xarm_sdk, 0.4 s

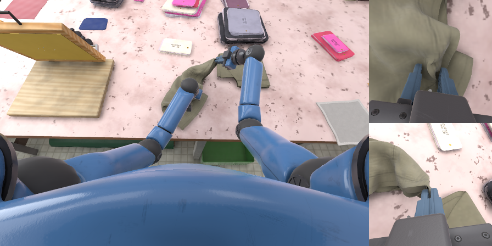R 728 -182 158, 57 47 -67, 82 -33 47, 3. L 586 -56 29, 39 -15 -91, -38 -93 -1, 31. Base. Head 0 66. Camera 90 0 764, 41 0 -91, 0 -100 0
right.set_servo_cartesian([728.1, -182.4, 157.6, 145.3, -35.2, 89.8])
right.set_gripper_position(31)
left.set_servo_cartesian([586.4, -56.1, 28.6, -179.6, -25.0, -22.3])
left.set_gripper_position(277)
base.move(0.0, 0.0, 0.0)
head.move(0.1, 66.0)

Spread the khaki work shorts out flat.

right.set_servo_cartesian([728.1, -182.5, 157.6, 145.3, -35.1, 89.9])
right.set_gripper_position(14)
left.set_servo_cartesian([585.9, -56.9, 28.0, -179.8, -25.1, -22.2])
left.set_gripper_position(224)
base.move(0.0, 0.2, 0.0)
